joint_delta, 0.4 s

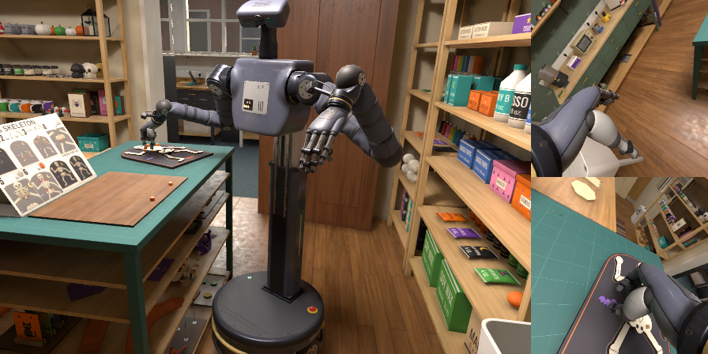R joints -44 28 58 125 21 -87 57, 181 -622 938, -1 -1 -100, 13 -99 1, 12, tips 15 28 124, 15 67 126, 6 43 73, -10 41 65, -21 38 59. L joints 1 57 37 122 66 -100 10, 409 460 1126, 0 0 -100, -100 0 0, 96, tips 15 12 123, 21 -106 124, 4 -106 125, -13 -107 122, -28 -104 102. Torso joints 766. Base. Camera 1185 927 1382, -74 -60 -32, -64 77 3

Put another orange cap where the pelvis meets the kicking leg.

R544548353590480479505499t500500500i500499500m500500501r500499501l500500500 L501501500500501499501500 T499 B500500500
